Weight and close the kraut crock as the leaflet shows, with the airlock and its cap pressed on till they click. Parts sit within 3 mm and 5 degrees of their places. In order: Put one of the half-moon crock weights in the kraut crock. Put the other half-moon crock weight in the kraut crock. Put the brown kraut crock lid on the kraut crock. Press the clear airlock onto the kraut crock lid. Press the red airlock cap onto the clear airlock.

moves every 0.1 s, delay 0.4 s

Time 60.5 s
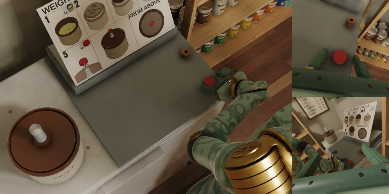C565 R608740420403521485490520597110e693751367 L560813406450567554574500568067e542752325

L500500500500500500460
L500500500500500500460
L500500499500500500490
L500499499500500500490
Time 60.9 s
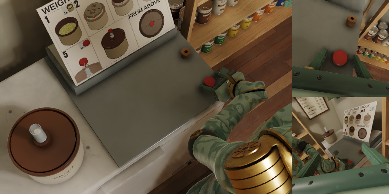C565 R608740420403521485490520597110e693751367 L559814406450567555574500568067e542752325

L500499500500500500490
hold
L500500500
hold
hold
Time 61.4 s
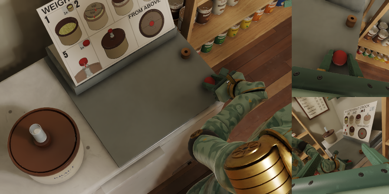C565 R608740420403521485490520597110e693751367 L560814406450567555574500568038e542752325

hold
L499494499
L496486497
L485478491
L474473485
L465471480e462497477
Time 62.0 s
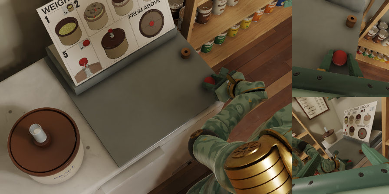C565 R608740420403521485490520597110e693751367 L559814406450567555574500568038e542752325

L459471478
L456472477
L456474475
L456475475
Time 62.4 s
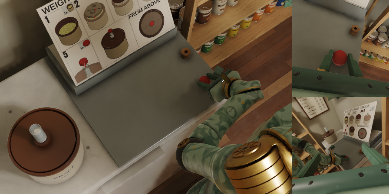C565 R608740420403521485490520597110e693751367 L552804401451568555574500567038e534753320

L455476475
L454477475
L454478474
L455478474
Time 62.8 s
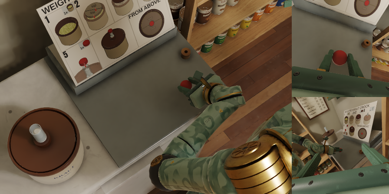C565 R608740420403521485490520597110e693751367 L533792391451568555574500567038e517749307

L455478475
L454479475e469459469
L454479474
L455479474
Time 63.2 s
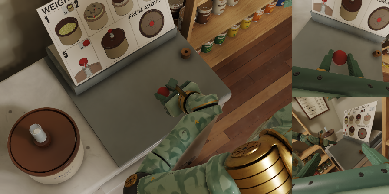C565 R608740420403521485490520597110e693751367 L514783379450567555574500567038e501740293

L455480474
L455480474
L454480474
L454481474
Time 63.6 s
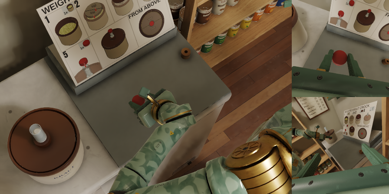C565 R608740420403521485490520597110e693751367 L494773368450567555574500568038e488722278

L454482473
L454481473
L454481474
L454483474
